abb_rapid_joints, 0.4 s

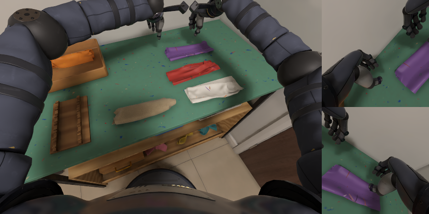R joints 80 25 -67 58 61 -54 15, 778 -155 893, 18 6 -98, 94 29 19, 30, tips 15 24 124, 21 69 126, 4 70 126, -12 70 122, -28 72 110. L joints 95 8 -100 59 57 -57 66, 752 8 893, 19 -2 -98, -98 0 -19, 30, tips 15 -24 124, 21 -69 125, 4 -70 126, -12 -70 122, -28 -71 109. Torso joints 563. Base. Head 0 58. Camera 119 -1 1259, 53 0 -85, 0 -100 0
T_ROB_R: MoveAbsJ [79.6,24.6,-66.8,57.9,60.6,-53.9,15.0], vmax, fine, tool0;
T_ROB_R: g_MoveTo 30.1;
T_ROB_R: Set_thumb [14.6,24.3,124.2];
T_ROB_R: Set_index [20.7,69.0,125.6];
T_ROB_R: Set_middle [4.0,69.7,125.8];
T_ROB_R: Set_ring [-12.3,69.9,121.6];
T_ROB_R: Set_little [-27.7,71.9,109.6];
T_ROB_L: MoveAbsJ [95.4,8.0,-100.3,58.9,57.5,-56.5,65.5], vmax, fine, tool0;
T_ROB_L: g_MoveTo 30.0;
T_ROB_L: Set_thumb [15.0,-24.2,124.3];
T_ROB_L: Set_index [20.9,-68.9,125.3];
T_ROB_L: Set_middle [4.1,-69.5,125.6];
T_ROB_L: Set_ring [-12.3,-69.7,121.7];
T_ROB_L: Set_little [-27.7,-71.4,109.3];
Set_torso [562.5];
Set_base [0.0,0.0,0.0];
Set_head [0.1,58.1];

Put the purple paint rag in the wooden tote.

T_ROB_R: MoveAbsJ [78.5,27.1,-61.9,49.5,73.9,-55.0,-8.3], vmax, fine, tool0;
T_ROB_R: Set_thumb [14.7,24.2,124.2];
T_ROB_R: Set_index [20.7,69.1,125.5];
T_ROB_R: Set_middle [4.1,69.8,125.8];
T_ROB_R: Set_ring [-12.2,70.0,121.6];
T_ROB_R: Set_little [-27.7,72.1,109.6];
T_ROB_L: MoveAbsJ [94.0,-3.2,-99.2,51.0,56.6,-65.7,73.0], vmax, fine, tool0;
T_ROB_L: Set_thumb [15.2,-24.1,124.3];
T_ROB_L: Set_middle [4.1,-69.6,125.5];
T_ROB_L: Set_little [-27.7,-71.6,109.3];
Set_head [0.2,58.0];
